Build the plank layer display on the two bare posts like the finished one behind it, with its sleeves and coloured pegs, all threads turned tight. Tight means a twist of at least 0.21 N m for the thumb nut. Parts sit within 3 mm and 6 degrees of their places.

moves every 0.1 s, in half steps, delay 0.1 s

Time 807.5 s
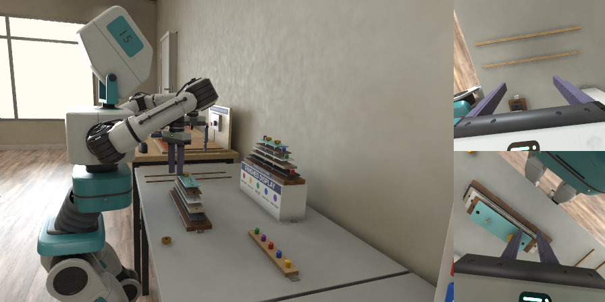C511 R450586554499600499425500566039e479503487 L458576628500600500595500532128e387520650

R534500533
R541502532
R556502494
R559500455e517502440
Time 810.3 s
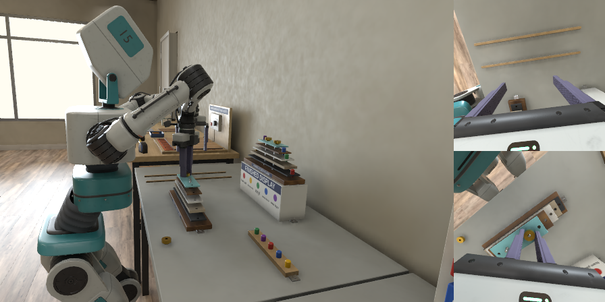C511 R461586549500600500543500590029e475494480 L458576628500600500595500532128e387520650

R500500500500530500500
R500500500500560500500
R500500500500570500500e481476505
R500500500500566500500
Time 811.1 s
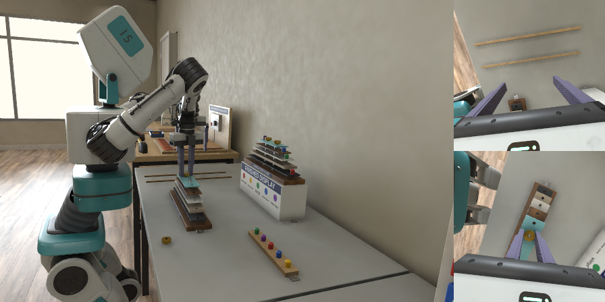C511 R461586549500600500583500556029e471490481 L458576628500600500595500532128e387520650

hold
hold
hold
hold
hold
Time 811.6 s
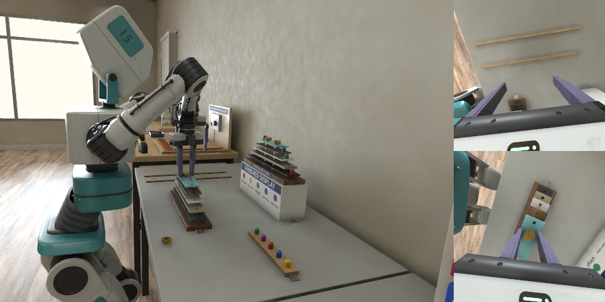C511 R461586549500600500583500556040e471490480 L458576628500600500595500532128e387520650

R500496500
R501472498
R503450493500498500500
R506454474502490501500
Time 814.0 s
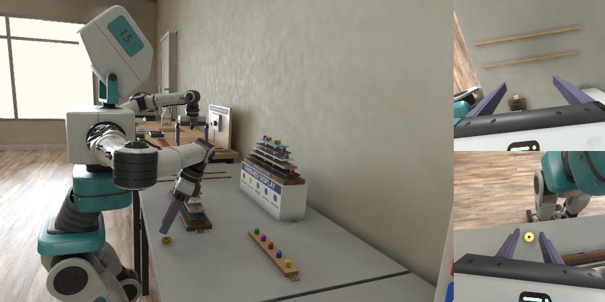C511 R454605469459591498494500600053e453539401 L458576628500600500595500532128e387520650

hold
R502504501
R503522503
R502540505
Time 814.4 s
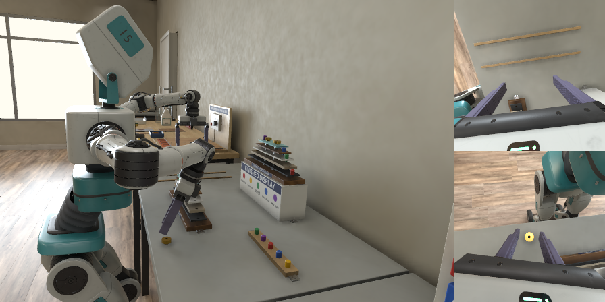C511 R454606470459591497493500600053e453539402 L458576628500600500595500532128e387520650

R500544504e509506504
R501540503e506508500
R502526501e503506499
R501514498
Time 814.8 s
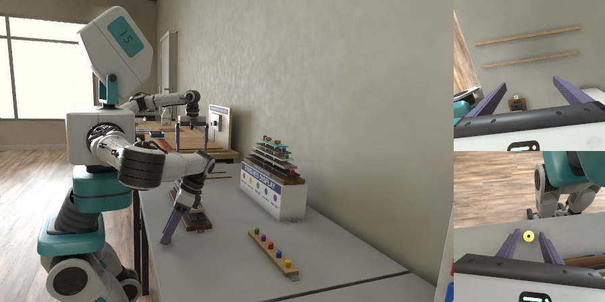C511 R454615470459591497493500600053e456539403 L458576628500600500595500532128e387520650

R500506500
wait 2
R500500500500500500460
R500500500500500500460
R500500500500500500460
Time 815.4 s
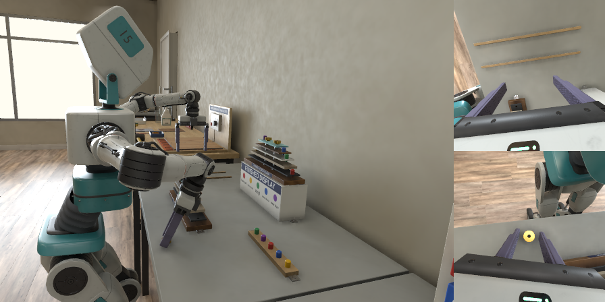C511 R454616470459591497493500600053e456540403 L458576628500600500595500532128e387520650

hold
R500500500500500500461
hold
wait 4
R500470500
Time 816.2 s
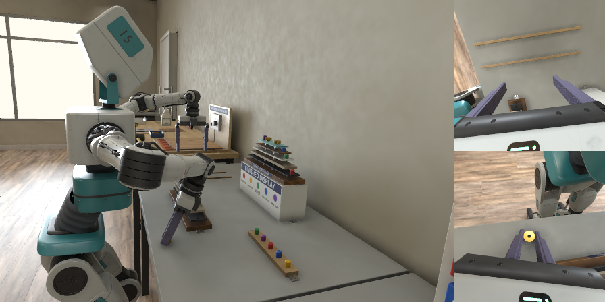C511 R454616470459591497493500600029e456540403 L458576628500600500595500532128e387520650

R500440504
R503420514
R505412526
R508416544
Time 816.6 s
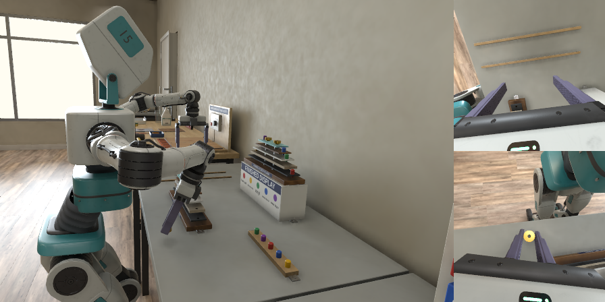C511 R455605471460592497493500600029e456538403 L458576627500600500595500532128e387520650

R510424560
R512438574
R514452583
R516464588
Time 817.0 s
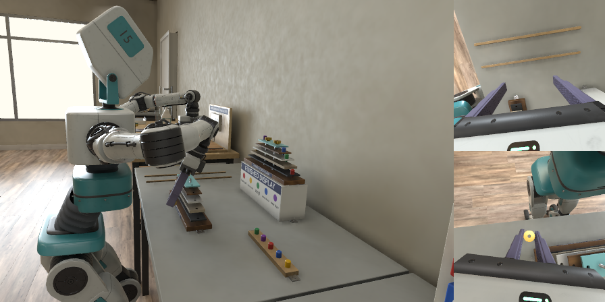C511 R457588484460591497493501600029e467528413 L458576628500600500595500532128e387520650

R518470591e547450581
R517472593e541454585
R517474593e535464585
R519474594e530470587
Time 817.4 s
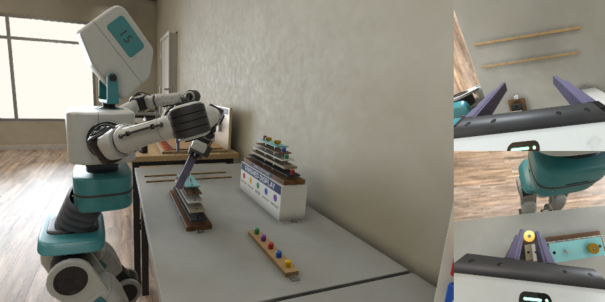C511 R461580504459591496493501600029e478516432 L458576628500600500595500532128e387520650

R518474591e522472586
R515476581
R512484567
R508504544
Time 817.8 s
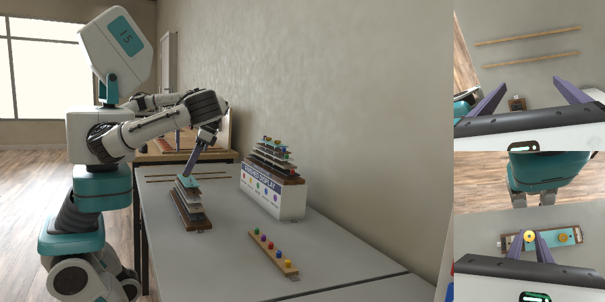C511 R464575524459591496493501600029e483510452 L458576628500600500595500532128e387520650

R504524521
R501520507
hold
hold
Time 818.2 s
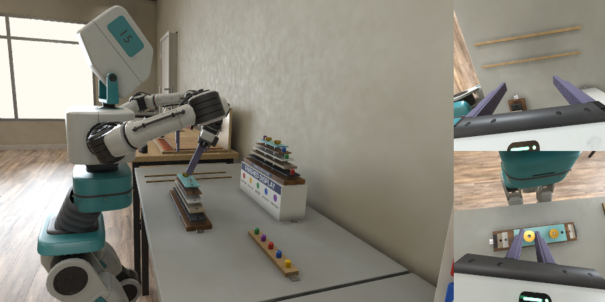C511 R466577530459591497493500600029e485512458 L458576628500600500595500532128e387520650

hold
R503508499
R503516499
R501524498
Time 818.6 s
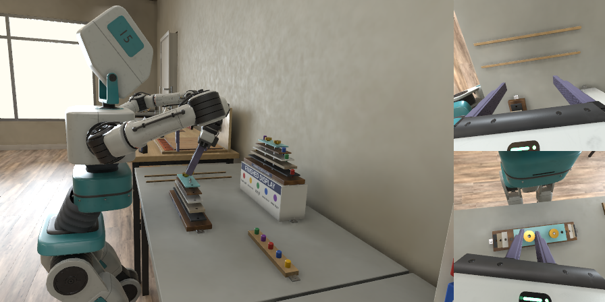C511 R466578530459591497493500600029e485512458 L458576628500600500595500532128e387520650

R501528498
R500518500
R500506500
hold
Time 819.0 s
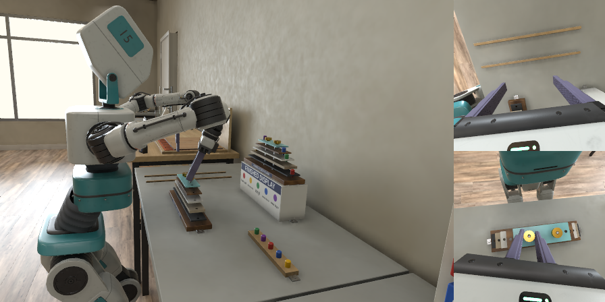C511 R466583530459591497493500600029e486514458 L458576628500600500595500532128e387520650

hold
R500502500
R500504500500500500511
R500504500
hold
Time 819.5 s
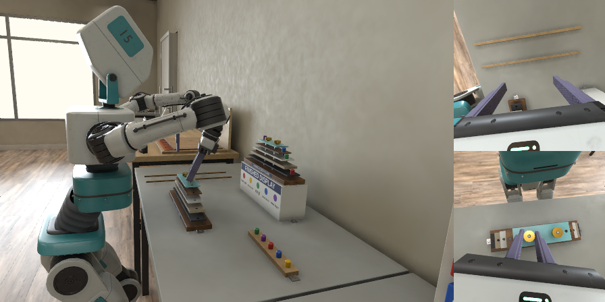C511 R466584530459591497493500600029e486514458 L458576628500600500595500532128e387520650

hold
hold
hold
R500500500501500498500
R502502501502500484500
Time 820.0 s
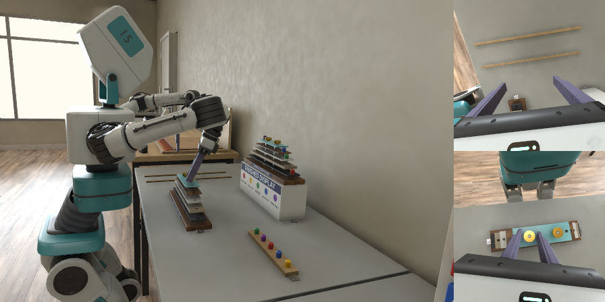C511 R466584530459591497493500600040e486515458 L458576628500600500595500532128e387520650

R502504501501500470500e485464494
R502504501501500464500
R504504500503500465500
R506504500503500465500
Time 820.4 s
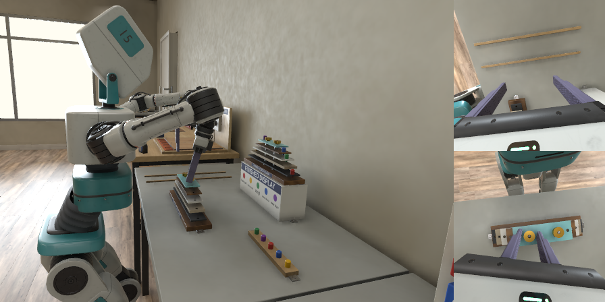C511 R466585530477597498493500600040e484509457 L458576628500600500595500532128e387520650

R507504499503500467500
R505502493502500479500
R505500487
R517500490
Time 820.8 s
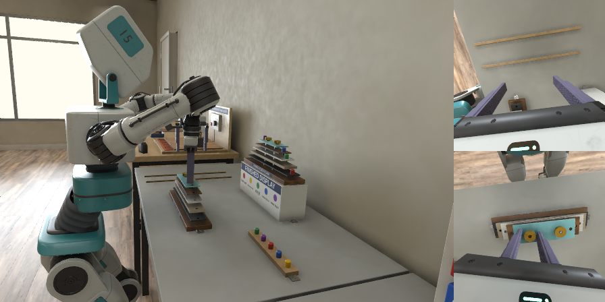C511 R467585530500600500493500600040e481503457 L458576628500600500595500532128e387520650

R529500492e499502493
R531502482
R524502471
R512502460
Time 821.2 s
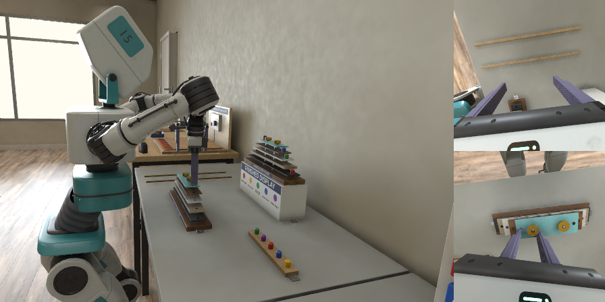C511 R472585529500600501494499600042e480503454 L458576628500600500595500532128e387520650

R496502457
R481500467
R468500477
R460500488
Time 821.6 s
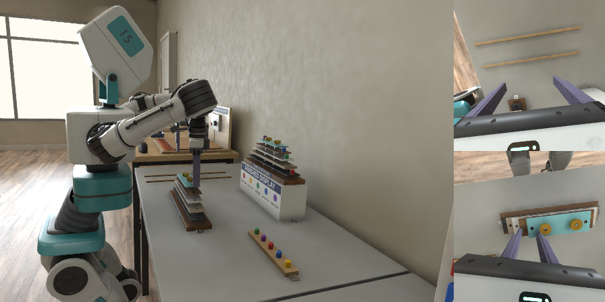C511 R473585521501600501494499600040e479505446 L458576627500600500595500532128e387520650

R458500498
R460500508
R464500514e497482525
R474500526
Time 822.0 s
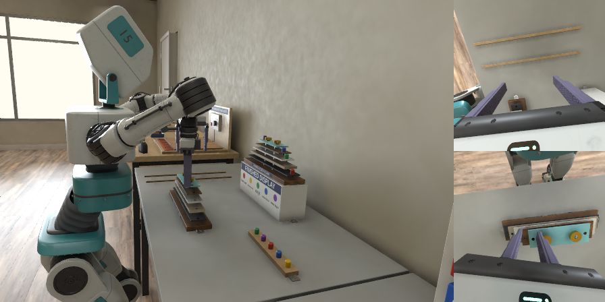C511 R465585519501600500494500600038e478504447 L458576627500600500595500532128e387520650

R489500539
R505500541
R518500535
R535500525
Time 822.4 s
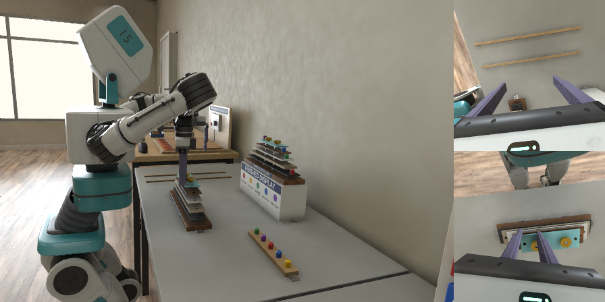C511 R461586525499600499493501600040e479501454 L458576628500600500595500532128e387520650

R545498511
R546498499
R541500495
R533500483
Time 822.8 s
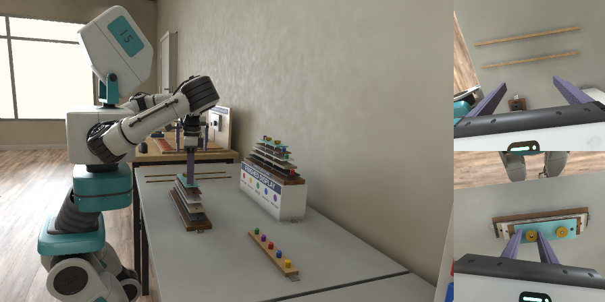C511 R469585529499600501493499600041e481503456 L458576628500600500595500532128e387520650

R525500469
R512500460
R496500457e489498468
R480500468
